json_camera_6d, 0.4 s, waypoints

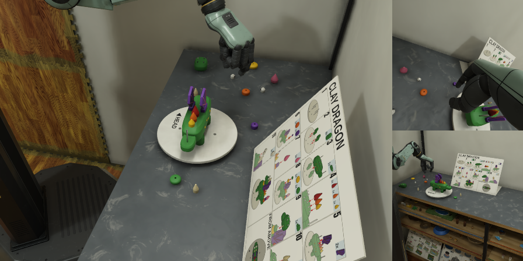R 108 -181 1014, 0 73 69, 72 48 -51, 19, tips 20 29 149, 20 82 150, 8 53 89, -13 49 80. Base. Camera 715, -1 -72 -69
{"arm": {"position": [0.108, -0.181, 1.014], "rotation": [0.699, -0.489, 0.522, 0.715, 0.483, -0.505], "gripper": 0.019, "thumb": [0.020, 0.029, 0.149], "index": [0.020, 0.082, 0.150], "middle": [0.008, 0.053, 0.089], "ring": [-0.013, 0.049, 0.080]}, "base": [0.000, 0.000, 0.000]}

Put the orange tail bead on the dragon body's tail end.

{"arm": {"position": [0.158, -0.162, 1.110], "rotation": [0.341, -0.654, 0.675, 0.940, 0.229, -0.253], "gripper": 0.021, "thumb": [0.020, 0.028, 0.149], "index": [0.020, 0.084, 0.150], "middle": [0.008, 0.053, 0.089], "ring": [-0.013, 0.048, 0.080]}, "base": [0.000, 0.000, 0.000]}
